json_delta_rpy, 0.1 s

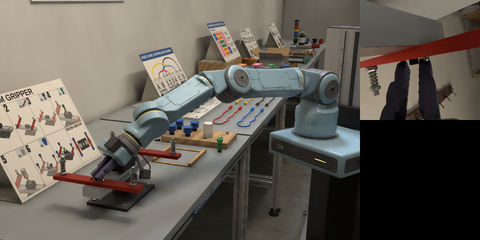R 934 63 86, 79 4 -61, -4 100 0, 12. Base. Camera 1389 1082 511, -55 -80 -25, -83 56 1

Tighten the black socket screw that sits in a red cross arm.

{"arm": {"position": {"x": -0.8, "y": -0.4, "z": -0.4}, "rotation": {"roll": 0.2, "pitch": 0.1, "yaw": 2.9}}}
